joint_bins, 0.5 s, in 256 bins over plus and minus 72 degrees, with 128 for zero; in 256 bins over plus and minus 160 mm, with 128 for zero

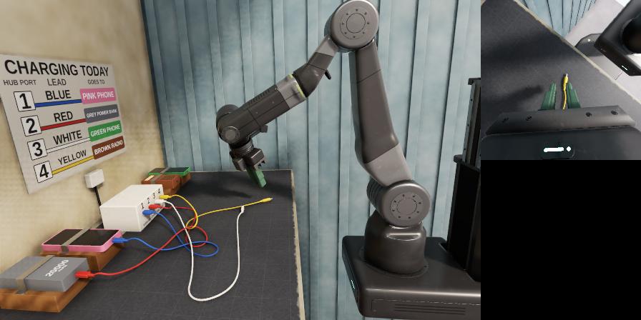R joints -2 24 95 -16 80 143, 425 -110 70, -29 -29 -91, -71 70 0, 19. Torso joints 333. Base. Camera 329 733 371, 17 -95 -26, -99 -16 -7

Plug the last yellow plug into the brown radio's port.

132 130 132 133 126 141 44 128 128 128 128
